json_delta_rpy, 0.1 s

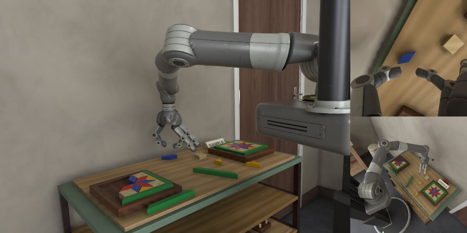R 675 211 878, 10 -2 -99, -71 -70 -6, 32, tips 0 -29 158, 30 124 157, 0 27 161, -30 125 157. Base. Camera -400 635 1182, 91 -39 -14, -40 -92 -5

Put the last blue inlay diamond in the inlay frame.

{"arm": {"position": {"x": 3.4, "y": -0.3, "z": -1.4}, "rotation": {"roll": 0.4, "pitch": 1.2, "yaw": -6.8}}}
